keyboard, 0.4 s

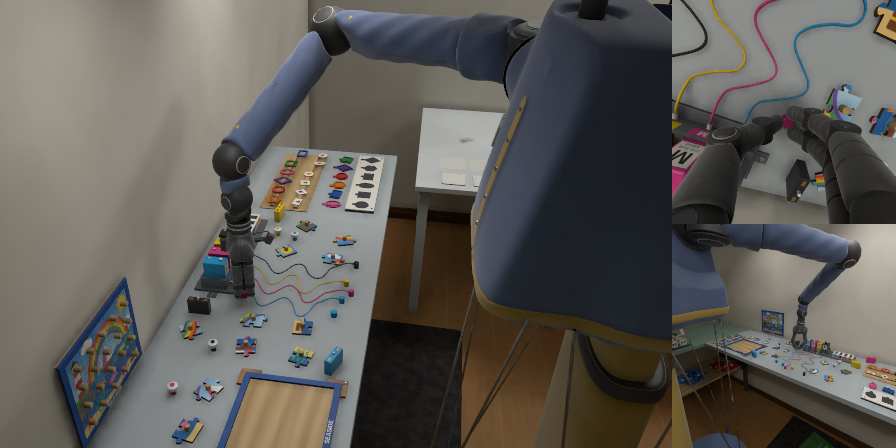R -229 1002 1280, 1 100 -5, 18 -5 -98, 4, tips 0 -12 177, 15 12 178, -15 15 178. Base. Camera 1842, 1 53 85, 100 -1 0

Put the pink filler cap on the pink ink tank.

> a13 r55 w26 e23 x4 thumb 0 1 -1 middle 0 -2 -1
